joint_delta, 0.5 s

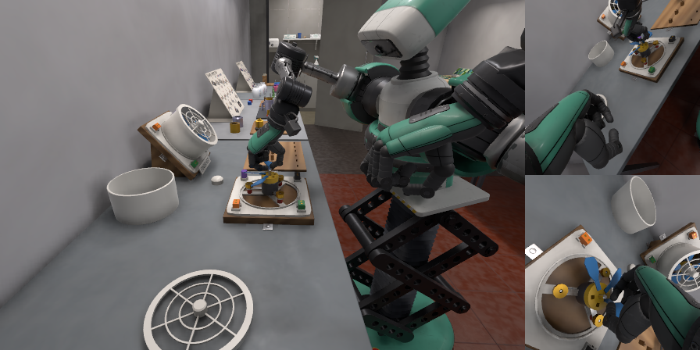R joints 124 15 -102 105 87 -96 88, 438 2 936, -27 -26 -93, 96 -15 -23, 0, tips 18 35 107, 19 54 107, 7 44 67, -10 41 60, -21 41 55. L joints 130 117 -79 133 116 -89 -13, 306 358 1048, 0 0 -100, -81 58 0, 4, tips 17 -33 106, 18 -60 108, 7 -43 74, -10 -40 66, -21 -39 60. Torso joints 181. Camera 523 656 1237, -9 -90 -43, -99 11 -1

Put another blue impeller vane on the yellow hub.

R494499496501494504503500t499503498i500498499m500500500r500500500l500500500 L500500500500500500500501t500500500i500500500m500500500r500500500l499500499
